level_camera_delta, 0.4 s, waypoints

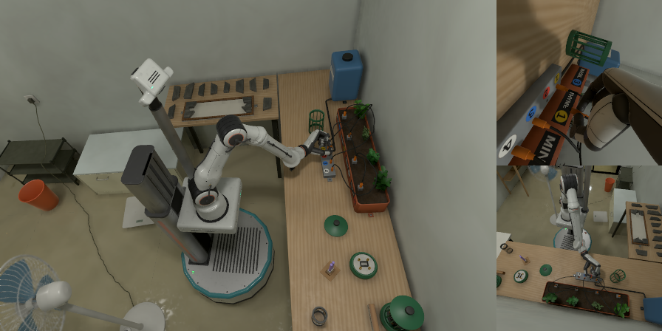R 269 1295 983, 92 38 -1, 2 0 100, 0, tips 25 52 154, 26 77 156, 9 64 89, -14 60 80, -31 59 73. Base. Camera 1402, -12 81 57, 99 14 0

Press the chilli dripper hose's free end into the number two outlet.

R502504502500500500500t503523487i505478485m500499500r500500500l501500500 B500500500
